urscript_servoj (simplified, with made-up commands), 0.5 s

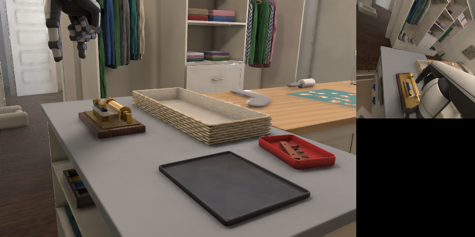R joints 1 -8 96 -16 65 -22, 591 21 237, 0 -1 -100, 100 4 0, 60, tips 21 11 176, 21 122 178, 9 62 105, -14 58 93, -30 55 84. Torso joints 369. Camera -135 -503 287, 92 28 -26, 29 -96 2
servoj([0.0132, -0.1402, 1.6674, -0.2719, 1.1343, -0.3782])
rq_move(143)
set_thumb([0.021, 0.011, 0.176])
set_index([0.021, 0.122, 0.178])
set_middle([0.009, 0.062, 0.105])
set_ring([-0.014, 0.058, 0.093])
set_little([-0.030, 0.055, 0.084])
set_torso([0.369])

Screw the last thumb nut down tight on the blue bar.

halt
